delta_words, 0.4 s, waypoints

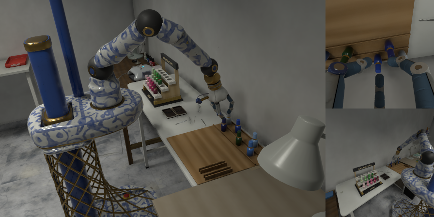R 226 652 1163, 26 96 9, 33 -18 93, 33, tips 0 -24 146, 22 13 146, -21 12 146. Base. Camera 778, -4 46 89, 100 9 0

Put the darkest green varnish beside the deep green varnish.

R right 51 down 15 near 82 tipnear 3 ccw 8 tipright 1 open 1t500500500i500500500m499501500
